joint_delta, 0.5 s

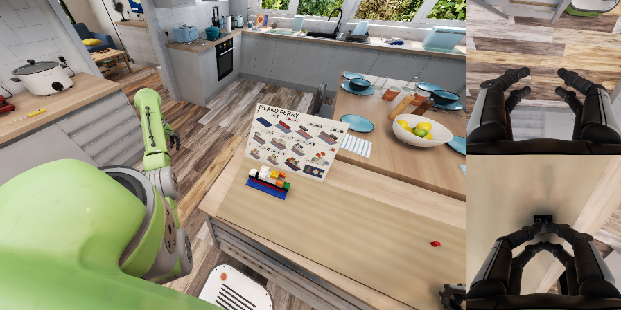R joints 50 -2 75 33 131 134 -124, 382 -560 34, 0 0 -100, -91 -41 0, 6, tips 18 -10 147, 18 13 147, -18 6 145, -18 -5 145. L joints 46 2 92 21 66 -154 22, 405 528 146, 0 0 -100, -100 -4 0, 43, tips 18 30 146, 18 -29 146, -18 -30 146, -18 30 147. Torso joints 713. Base. Camera 102 36 678, 59 31 -75, 46 -89 0

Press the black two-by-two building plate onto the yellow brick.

R472503553486442579481494t500515493i500479490m500482491r500517491 L500500499500500500500501t500500500i500500500m500501500r500501500 B500500500
